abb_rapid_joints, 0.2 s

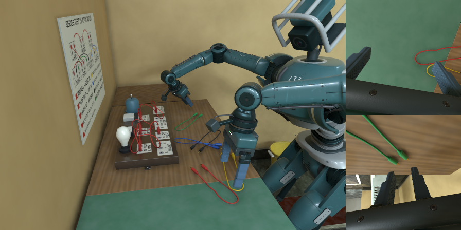R joints 110 45 -130 73 107 -107 -8, 438 -417 86, -53 -27 -81, 46 -89 0, 28. L joints -25 121 27 108 -69 71 -149, 444 358 174, 19 0 -98, 0 -100 0, 110. Torso joints 319. Base. Camera 641 956 595, -8 -92 -38, -99 10 -5
T_ROB_R: MoveAbsJ [110.4,44.9,-129.9,72.7,107.1,-107.2,-8.4], vmax, fine, tool0;
T_ROB_R: g_MoveTo 28.1;
T_ROB_L: MoveAbsJ [-24.8,121.4,26.8,107.8,-68.7,71.0,-149.4], vmax, fine, tool0;
T_ROB_L: g_MoveTo 110.0;
Set_torso [319.5];
Set_base [0.0,0.0,0.0];

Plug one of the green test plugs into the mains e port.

T_ROB_R: MoveAbsJ [107.6,42.5,-131.1,70.4,107.3,-107.6,-8.5], vmax, fine, tool0;
T_ROB_L: MoveAbsJ [-24.8,121.3,26.7,107.9,-68.7,70.9,-149.4], vmax, fine, tool0;
